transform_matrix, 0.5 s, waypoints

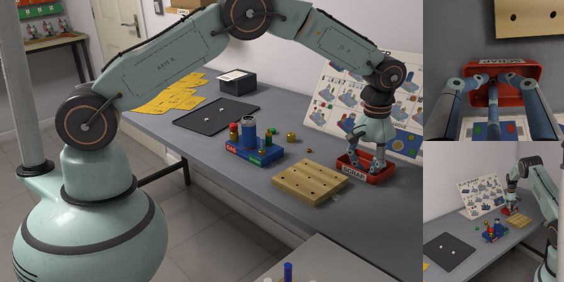R 462 -416 878, -1 1 -100, 70 72 0, 20, tips 0 -19 146, 15 9 146, -15 9 146. Base. Camera -367 -664 1404, 64 61 -46, 65 -75 -9
matrix: -0.718 0.696 -0.011 0.462 0.696 0.718 0.009 -0.416 0.014 -0.001 -1.000 0.878; gripper: 0.020; thumb: 0.000 -0.019 0.146; index: 0.015 0.009 0.146; middle: -0.015 0.009 0.146
base: 0.000 0.000 0.000

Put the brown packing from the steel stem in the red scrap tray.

matrix: -0.718 0.696 -0.011 0.462 0.696 0.718 0.009 -0.416 0.014 -0.001 -1.000 0.903; gripper: 0.016; thumb: 0.000 -0.016 0.145; index: 0.011 0.007 0.144; middle: -0.012 0.007 0.144
